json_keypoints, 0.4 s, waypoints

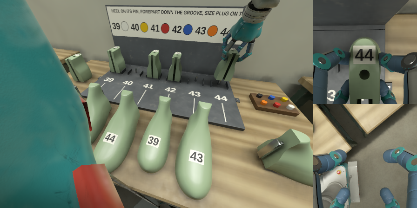R 384 -324 225, 31 -1 -95, -72 -66 -23, 65, tips 0 -40 123, 39 0 123, 0 39 123, -39 0 123. L 640 233 152, 29 20 -93, 94 -21 25, 42, tips 0 27 122, 28 0 122, 0 -28 123, -28 0 123. Base. Head 51 43. Camera 129 65 311, 46 57 -68, 78 -63 0
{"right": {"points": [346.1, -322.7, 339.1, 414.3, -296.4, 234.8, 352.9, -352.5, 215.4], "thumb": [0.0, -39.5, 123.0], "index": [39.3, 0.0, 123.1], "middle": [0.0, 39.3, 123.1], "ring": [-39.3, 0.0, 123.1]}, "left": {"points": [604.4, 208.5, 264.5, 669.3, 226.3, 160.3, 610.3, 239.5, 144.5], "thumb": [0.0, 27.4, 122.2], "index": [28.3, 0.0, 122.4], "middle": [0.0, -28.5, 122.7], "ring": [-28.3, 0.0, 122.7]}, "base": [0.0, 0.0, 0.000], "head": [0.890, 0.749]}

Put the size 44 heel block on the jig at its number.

{"right": {"points": [345.7, -322.9, 339.1, 414.1, -296.3, 234.9, 352.3, -352.9, 215.4], "thumb": [0.0, -39.4, 123.0], "index": [39.6, 0.0, 123.1], "middle": [0.0, 39.6, 123.1], "ring": [-39.6, 0.0, 123.1]}, "left": {"points": [605.2, 207.8, 256.6, 661.7, 227.7, 149.9, 616.2, 237.4, 138.4], "thumb": [0.0, -0.6, 106.1], "index": [-10.0, 0.0, 97.0], "middle": [0.0, 11.1, 96.1], "ring": [11.4, 0.0, 96.9]}, "base": [0.2, 0.0, 0.000]}
